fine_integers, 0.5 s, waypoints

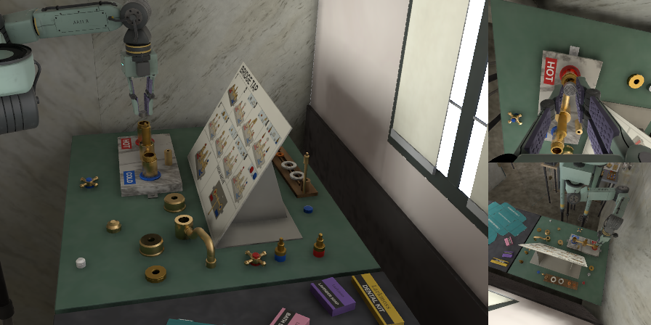R 510 300 888, 0 1 -100, 99 16 0, 20. Base. Camera 427 -1116 1456, 22 86 -46, 97 -24 2
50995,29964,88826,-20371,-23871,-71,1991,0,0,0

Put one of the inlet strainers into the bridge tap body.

51074,29786,87222,-20372,-23879,-71,1451,-8,-3,0
